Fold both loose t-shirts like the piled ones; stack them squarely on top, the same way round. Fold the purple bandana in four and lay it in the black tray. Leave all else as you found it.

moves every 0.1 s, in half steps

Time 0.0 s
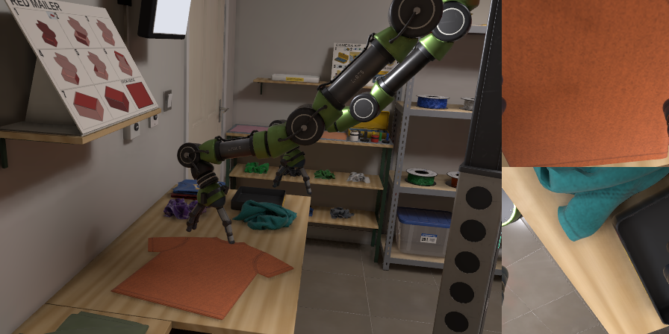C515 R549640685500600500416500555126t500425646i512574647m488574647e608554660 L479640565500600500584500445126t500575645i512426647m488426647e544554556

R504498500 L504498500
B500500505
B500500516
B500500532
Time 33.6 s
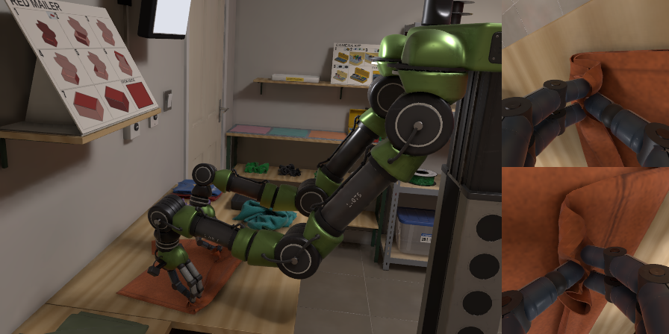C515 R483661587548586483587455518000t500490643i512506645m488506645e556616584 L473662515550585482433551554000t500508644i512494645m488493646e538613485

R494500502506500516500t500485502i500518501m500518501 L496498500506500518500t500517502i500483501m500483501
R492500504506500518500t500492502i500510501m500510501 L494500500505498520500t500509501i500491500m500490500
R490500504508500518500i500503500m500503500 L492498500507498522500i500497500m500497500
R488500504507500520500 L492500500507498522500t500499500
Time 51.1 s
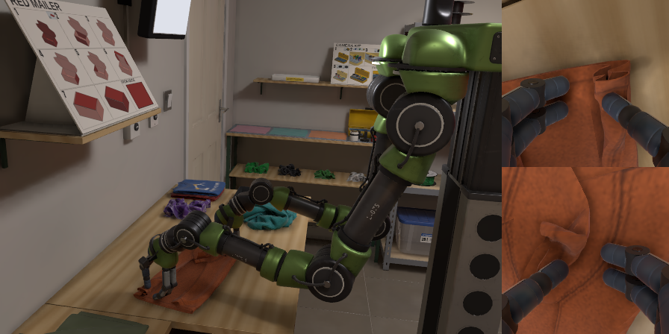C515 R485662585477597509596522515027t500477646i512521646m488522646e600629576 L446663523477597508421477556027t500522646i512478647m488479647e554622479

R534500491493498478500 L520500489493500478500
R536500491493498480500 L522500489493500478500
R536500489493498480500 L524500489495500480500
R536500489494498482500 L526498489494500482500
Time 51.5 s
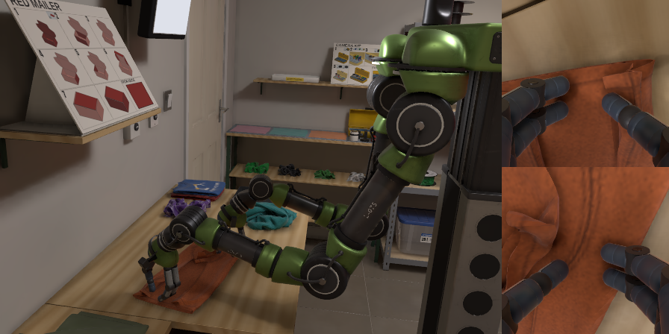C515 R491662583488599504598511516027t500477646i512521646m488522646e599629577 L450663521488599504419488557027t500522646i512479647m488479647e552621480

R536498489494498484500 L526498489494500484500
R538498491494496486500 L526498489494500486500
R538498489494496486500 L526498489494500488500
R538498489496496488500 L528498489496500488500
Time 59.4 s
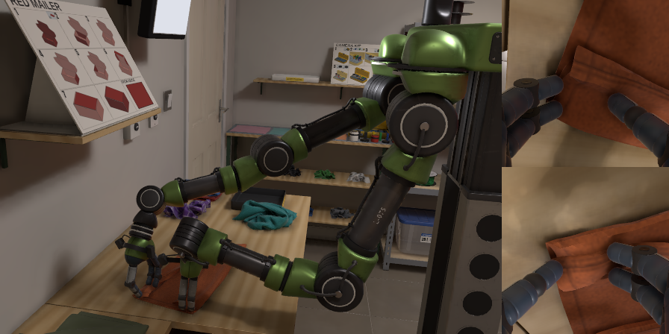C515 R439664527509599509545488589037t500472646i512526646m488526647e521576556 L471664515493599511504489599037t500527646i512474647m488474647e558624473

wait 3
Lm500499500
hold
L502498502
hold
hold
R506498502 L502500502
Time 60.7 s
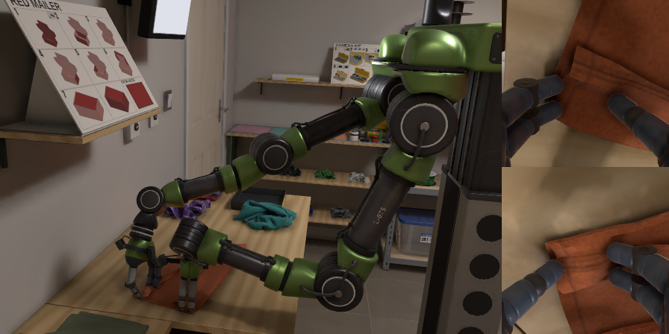C515 R439665527509599509545488589037t500473646i512526646m488526647e521575556 L471665515493599511504489599037t500527646i512474647m488474646e558624473

R508500504 Lm500499501
R508502504
hold
hold
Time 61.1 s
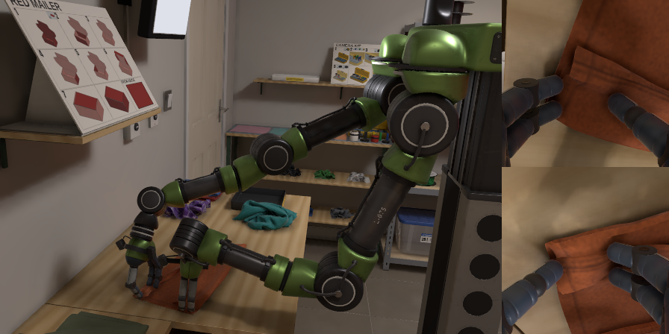C515 R440665527509599509545488589036t500473645i512526646m488526647e521575556 L471665515493599511504490599037t500527646i512474647m488473646e557624473

hold
Rt500505500i500495500m500495500 Lt500495500i500505500m500504501
R506502504 L502504502
R508504504t500505500m500495500 Lt500495500i500505500m500504501
Rt500504500i500495500m500495500 L502504502t500495500i500505500m500504501
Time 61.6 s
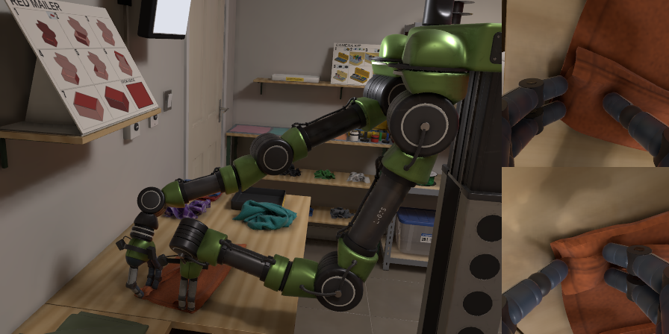C515 R440665527509599509545488589028t500477645i512522646m488522647e521575556 L470665515493599511504490599028t500523646i512478647m488477646e557624473

Rt500504500i500495500m500495500 Lt500495500i500505500m500504500
Rt500504500i500495500m500495500 Lt500495500i500505500m500504500
Rt500504501i500495500m500495500 Lt500495500i500505500m500504500
Rt500504501i500495500m500495500 L502504502t500495500i500505500m500504501
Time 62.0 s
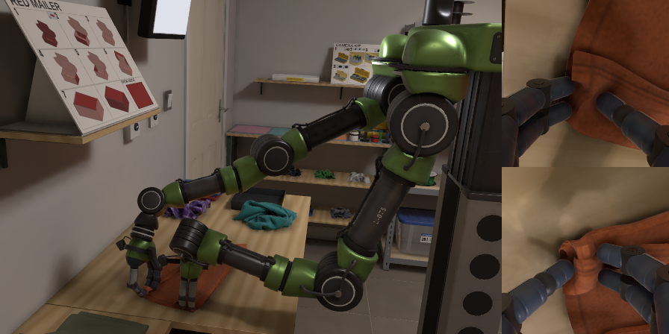C515 R440666527509599509545488589019t500482645i512518647m488517647e521576557 L470665515493599511504490599018t500518646i512483647m488482646e557624473

R508504502t500504501i500495500m500495500 L502506500t500495500i500505500m500503501
Rt500505500i500494500m500495500 Lt500495500i500505500m500503501
Rt500505500i500494500m500494500 Lt500494500i500506500m500504501
Rt500505500i500494500m500494500 L502504502t500494500i500506500m500504501
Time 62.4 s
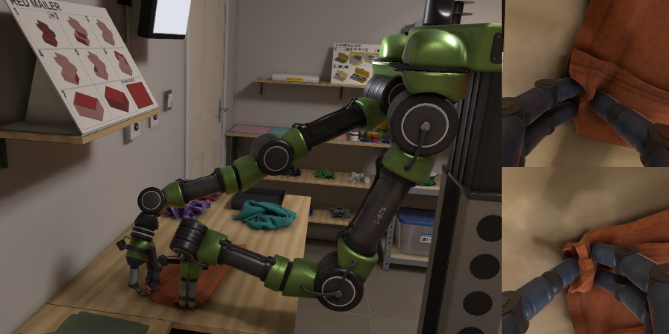C515 R440666527509599509545488589009t500487646i512513647m488512647e521576556 L470665515493599511504489599006t500512646i512489647m488487646e557624473

Rt500503500i500493499m500493499 Lt500494500i500506500m500504501
Rt500500499i500497499m500492499 L502506502t500493499i500507499m500504500
R506504504t500500499m500492499 Lt500498499i500507499m500505500
Rm500492499 L502506500i500508499m500506500
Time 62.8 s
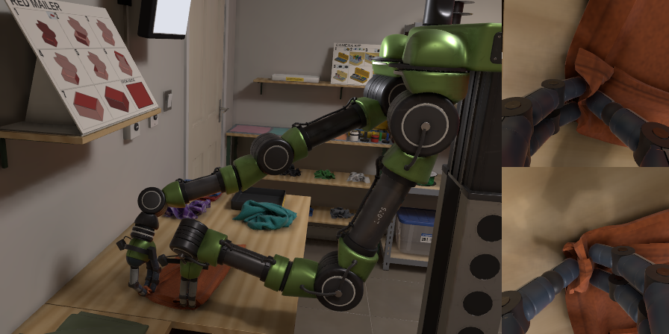C515 R440666527509599509545488589006t500487646i512511647m488509648e521575556 L470665515493599511504489599001t500509647i512492648m488490647e557624473

R506502502t500509497i500492497m500492496 Lt500492497i500506498m500503499
Rt500518492i500486494m500486492 Lt500483492i500511494m500509496
Rt500524488i500481491m500482489 Lt500475487i500517490m500514492
Lt500473485i500519489m500516492
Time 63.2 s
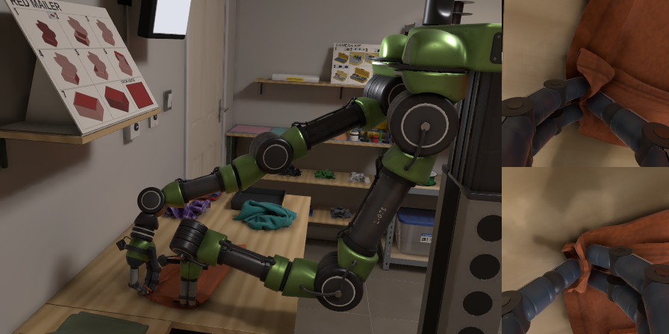C515 R440666527509599509545488589002t500489645i512509646m488507647e521575556 L470665515493599511504489599000t500509646i512494647m488492646e557624473

R506502502t500522489m500482491
R508504502
hold
hold
hold
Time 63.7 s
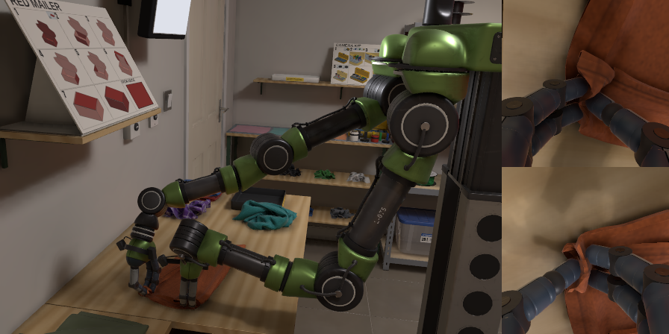C515 R440666527509599509545488589002t500489645i512509646m488507647e521575556 L470665515493599511504489599000t500509646i512494647m488492646e557624473

hold
R506498504 L502500502
R506490506498500500500 L504492504500500502500
R508478510496500502500 L506480508498500504500
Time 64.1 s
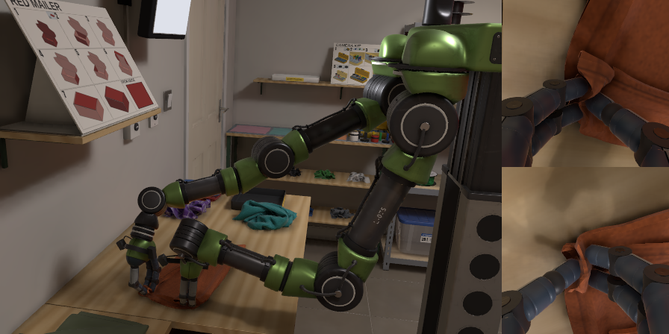C515 R440665528509599509545488589002t500489645i512508646m488507647e522578557 L470665516493599511504489599000t500507646i512494647m488492646e557624473

R510466514494500504500 L508468514498500506500t500475486
R514454518494500506500 L509456520496502508500
R513446522492500506500 L511450524496502508500
R515444528490500506500 L513446530496502508500
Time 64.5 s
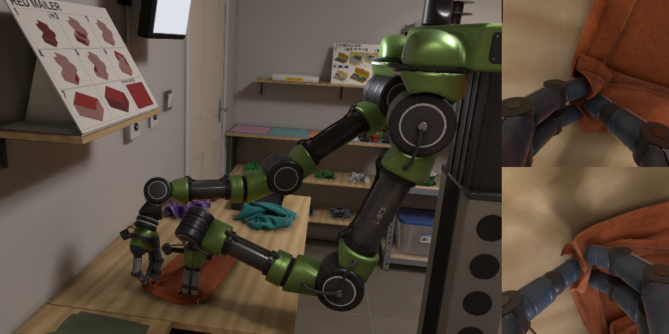C515 R441659530506600505545493589002t500489645i512508646m488507647e529591560 L472659518489599509505491599000t500507646i512494647m488493646e559624474

R515446532490500506500 L515448532496502510500
R517448536490500506500 L515450536496502510500
R517450538490498508500 L517452538496502510500
R517452540490498508500 L517454540496502508500
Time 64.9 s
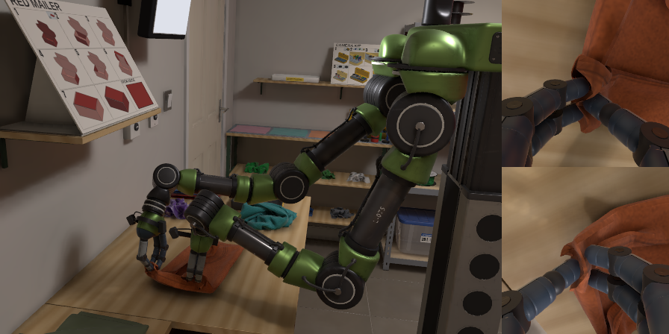C515 R443650536502600499545500589002t500489645i512508646m488507647e535598565 L474651524484598507507494600000t500506645i512494647m488493646e559624476

R519456543490498508500 L517456544496502508500
R519460547490498508500 L519458547496504508500
R519462549488498506500 L519460549494504510500
R519464551488498506500 L521464549494504510500
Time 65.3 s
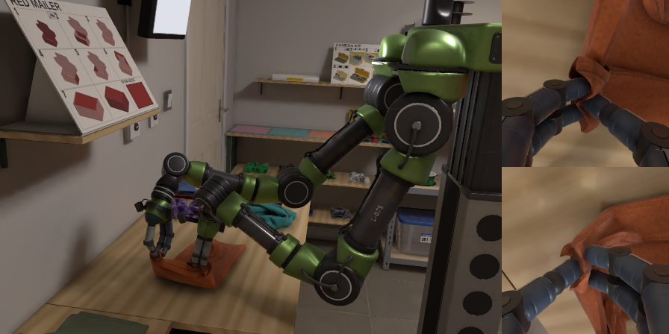C515 R445644543498600493544507590002t500489645i512508646m488507647e539603569 L476644531479598505509497600000t500506645i512494647m488493646e559624479

R521468553488496506500 L521468551494504508500
R523472553488496506500i500484493 L521472553494502508500
R522478557488496504500 L521476555494502508500
R522482557490498502500 L522480557494502508500
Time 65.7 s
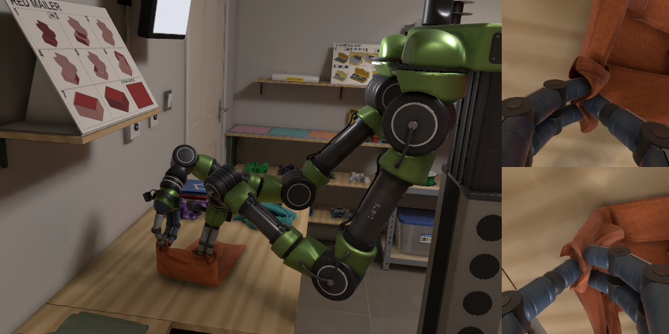C515 R448640551495599487542514590002t500489645i512508646m488507647e542606575 L479640539475597501510501599000t500506645i512494647m488493646e559623482

R520484559490498502500 L522484559492504508500
R522486559490498502500 L524486559492504508500
R522488559490496502500 L524488559492504506500
R522488559488496502500 L524490559492502506500
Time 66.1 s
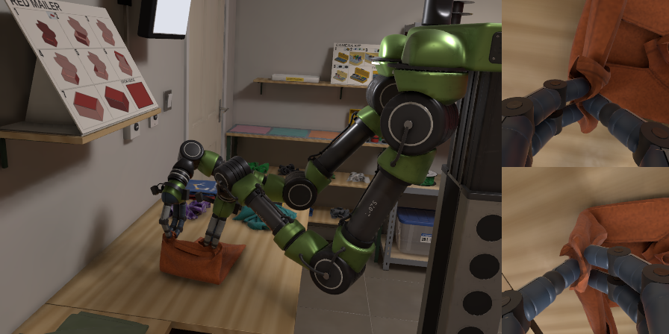C515 R451638560495598481540519590002t500489645i512507646m488507647e545608580 L482638548472596497512506599000t500506645i512494647m488493646e559622487

R522490559488496502500 L522492559492502506500
R522492559488498502500 L522494559490502506500
R522494559490498502500 L522494559490504506500
R522498559488498502500 L524496559490504504500
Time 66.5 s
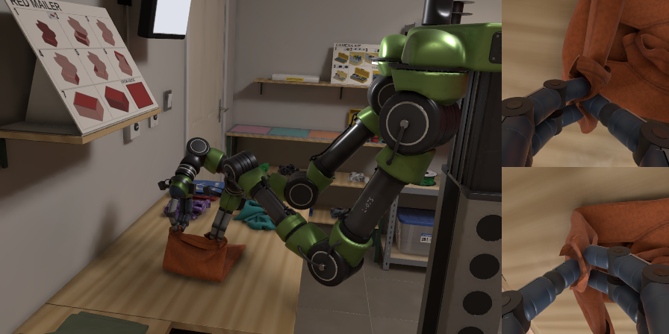C515 R454637568494597475539525589002t500489645i512507646m488507647e547610585 L485638557469595493513511599000t500506645i512494647m488493646e558621492

R522500559488496502500 L524500559490504504500
R522506559488496502500 L524506557490504504500
R522512557488496502500 L522510557488504504500
R522516557486496502500 L523516555488504504500
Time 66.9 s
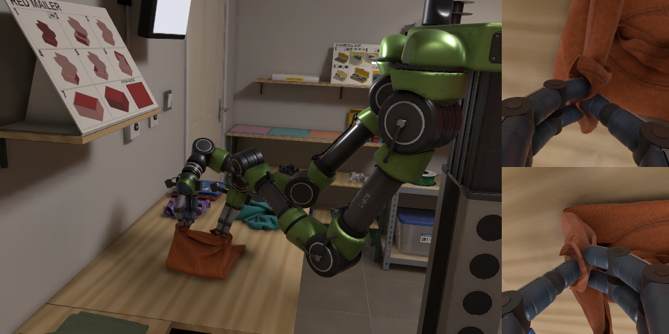C515 R458638579494595468537532587001t500489645i512507646m488507647e549610590 L489639567467594487515519597000t500506645i512494647m488493646e558619498

R521520555486498502500 L523518555488504504500
R521522553486498502500 L523522553488504504500
R521526553488498502500 L521526551488504504500
R521528551488498504500 L521528551488504504500
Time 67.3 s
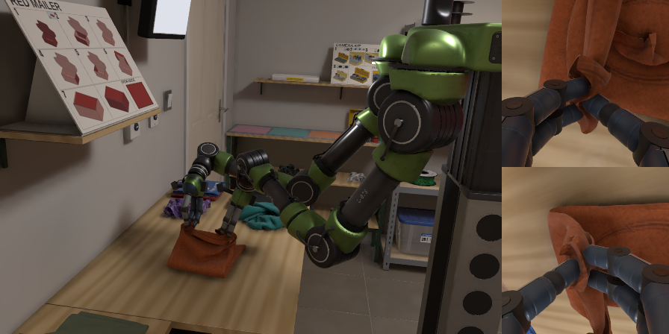C515 R461642587493592461535539585001t500489645i512507646m488507647e551611594 L492642575465592481516526595000t500506645i512494647m488493646e558616504

R521530551488498504500 L521530549488504504500
R519534547490498504500 L521532547490504504500
R517536544490498504500 L521536545490502502500
R517540542492498504500 L519540543490502502500
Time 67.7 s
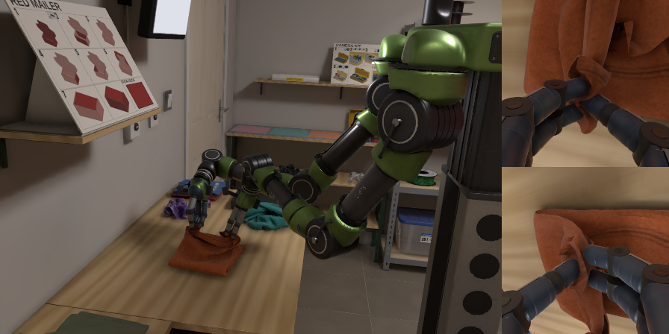C515 R463648595492589455533545583001t500489645i512507646m488507647e553611598 L495648583463590476517532593000t500506645i512494647m488492646e558614509

R517542538492498504500 L517542538492502502500
R515542534494498504500 L515544532492502502500
R513538526494498504500 L513540526494502502500
R509532520 L511532520494502502500
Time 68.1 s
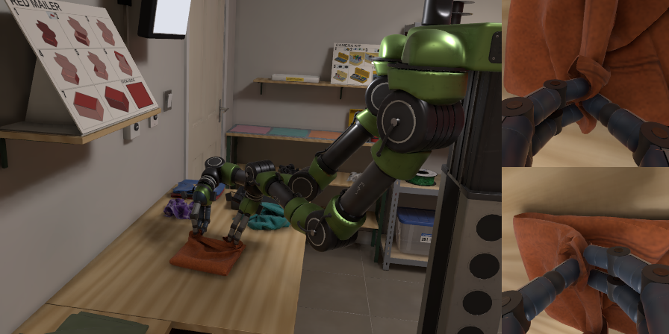C515 R466654600491587452532549582001t500489645i512507646m488507647e553610602 L497655588462588472518537591000t500506645i512494647m488492646e559611514

R508524514498500502500 L508524514
R506514508 L506514508
R504506504
hold
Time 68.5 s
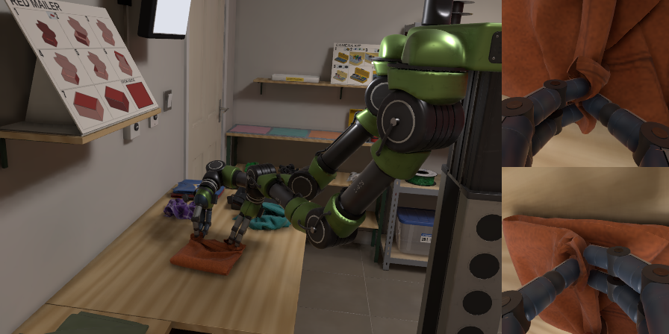C515 R466657602490587451531549581001t500489645i512507646m488507647e553610603 L497657590462588471518538591000t500506645i512494647m488492646e559610516

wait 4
R500498496 L500498496
hold
R500498496498500500500
L502498496
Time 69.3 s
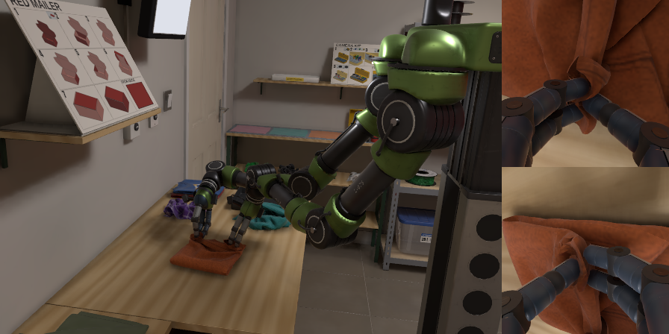C515 R466657602490587451531549581001t500489645i512507646m488507647e553610603 L497657590462588471518538591000t500506645i512494647m488492646e559610515

hold
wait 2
L502498500
R504498502 L502500504
R504500506 L504500508502500500500
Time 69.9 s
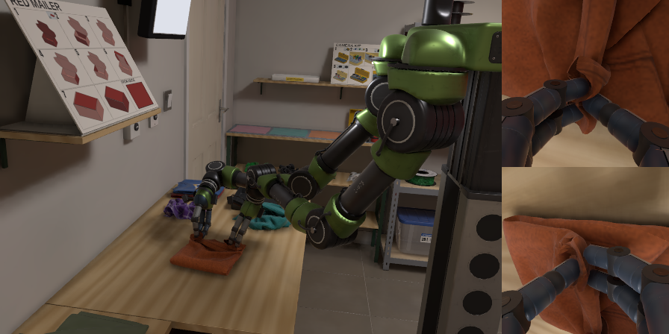C515 R466657602490586450531550581001t500489645i512507646m488507647e553609603 L497657590462588471518538591000t500506645i512494647m488492646e559610515

R506502512 L506502512
R508504514 L508502516504500500500
R510504516502500502500 L508504518506500498500
R510504516 L508504518
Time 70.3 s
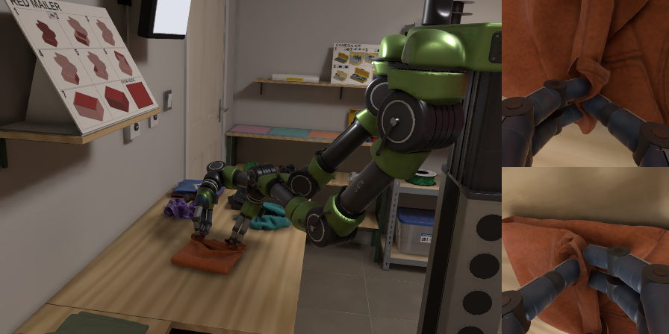C515 R467658604490586451531550581001t500489645i512507646m488507647e553609604 L498658593462588472518536591000t500506645i512494647m488492646e559610517

R508504514 L508504516506500498500
R506502512 L506502514
R506502510 L504500510
hold
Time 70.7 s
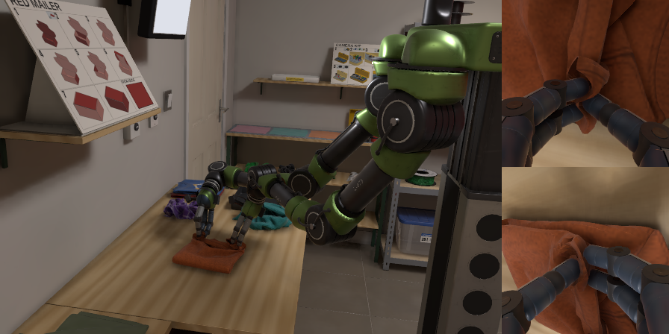C515 R467659607490587451531550581001t500489645i512507646m488507647e553609605 L499659595463589475519534592000t500506645i512494647m488492646e558609518

hold
hold
hold
R502498498t500521489i500485493m500483492 L502500498504502500500i500518491
R502498500502500498500t500514493i500492496m500490495 L504500500506502498500t500487492i500510494m500508495
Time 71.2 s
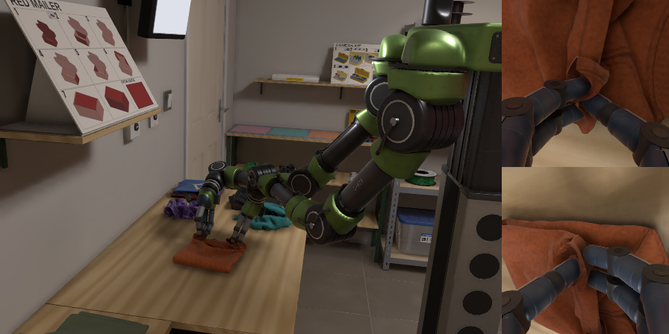C515 R468659607490587451531550581001t500489645i512507646m488507647e553609605 L499659596463589475519533592000t500506645i512494647m488492646e559609518

R504500502506500496500t500499498i500506499m500505498 L504502502510502496500t500505498i500494498m500494499
R504500506510500496500t500488500i500515501m500515500 L504500506514502494500t500517500i500483500m500485500
R506502508514500494500t500486501i500516501m500517500 L506502508518502492500t500520501i500481501m500484501
R506502512516500494500t500487501i500513501m500514501 L506502510520504491500i500486501
